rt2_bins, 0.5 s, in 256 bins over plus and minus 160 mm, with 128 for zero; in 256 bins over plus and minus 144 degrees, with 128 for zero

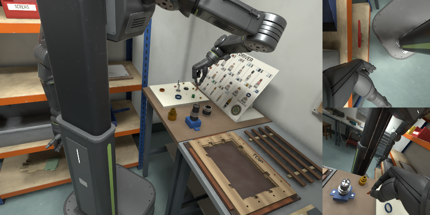R 311 -276 972, -22 -12 -97, -53 85 1, 0, tips 12 32 104, 14 43 105, 6 37 54, -9 35 49, -18 34 44. L -111 273 585, -81 -5 -58, -56 -18 81, 81, tips 13 10 103, 18 -89 104, 3 -90 105, -11 -90 102, -24 -88 86. Base. Camera -521 -512 1375, 75 37 -55, 49 -87 9

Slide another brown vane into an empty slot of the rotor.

0 91 113 106 127 129 132 255 128 128 128 128 128 128 128 128 128 128 128 128 128 128 128 128 128 128 128 128 128 0 128 128 128 128 128 128 128 128 128 128 128 128 128 128 128 128 128 128
